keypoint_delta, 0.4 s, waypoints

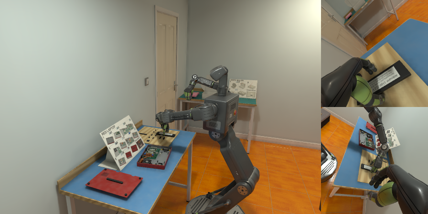R 286 561 2151, 0 100 0, -68 0 -73, 14, tips 15 32 124, 24 62 126, 7 62 125, -10 40 66, -22 39 60. L 46 840 1966, 1 100 0, -36 0 -93, 64, tips 15 -7 124, 24 -86 125, 6 -86 126, -10 -40 66, -22 -39 60. Base. Camera 877, 0 29 96, 100 0 0

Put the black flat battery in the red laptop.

R500500500503500503497500497t500501500i500499500m500500501r500500499l500500499 L500516500501499501501499501t500500500i500500500m500500500r500500500l500500500 B500500500
